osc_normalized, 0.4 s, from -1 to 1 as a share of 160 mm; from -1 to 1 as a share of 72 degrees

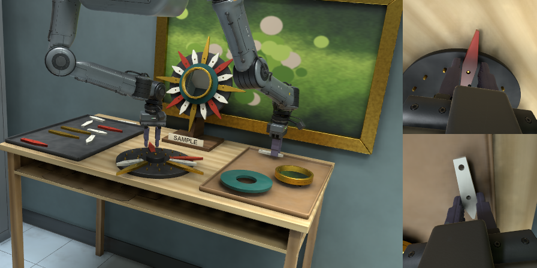R 467 -390 831, 0 0 -100, 100 0 0, 24. L 227 42 841, 0 0 -100, 62 -79 0, 31. Base. Camera -1137 -743 1358, 88 38 -28, 41 -91 9

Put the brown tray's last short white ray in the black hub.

[-0.250, 0.164, 0.215, 0.001, -0.001, -0.043, 0.71, 0.128, 0.252, 0.168, -0.001, -0.003, 0.056, 0.33, 0.000, 0.000, 0.000]
